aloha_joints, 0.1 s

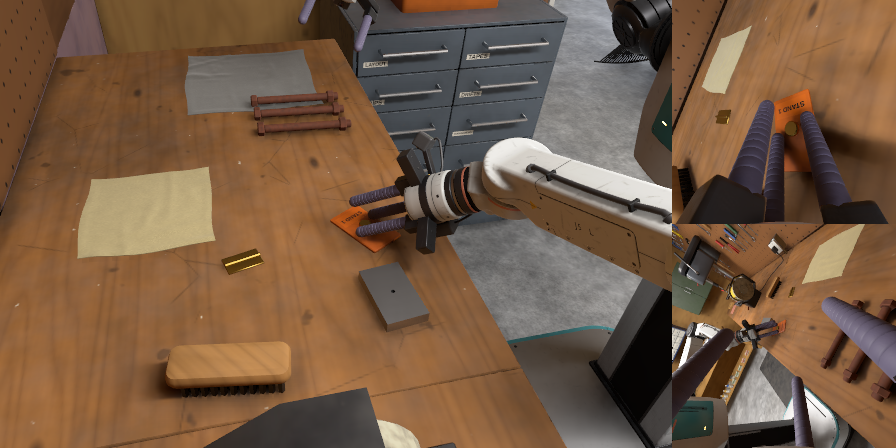R joints 152 25 -35 95 98 -104 85, 599 -413 195, 44 84 -32, 87 -49 -9, 116. L joints 103 35 66 119 19 47 38, 633 -56 26, 65 -51 -56, -76 -50 -41, 38. Torso joints 699. Camera 836 569 569, -19 -74 -65, -97 22 2
[1.795, 0.612, 1.153, 2.075, 0.334, 0.827, 0.657, 0.33, 2.651, 0.440, -0.602, 1.657, 1.707, -1.812, 1.476, 1.00, 0.699]

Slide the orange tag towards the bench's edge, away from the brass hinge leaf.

[1.847, 0.614, 1.157, 2.072, 0.427, 0.829, 0.616, 0.24, 2.655, 0.438, -0.604, 1.659, 1.706, -1.812, 1.476, 1.00, 0.698]
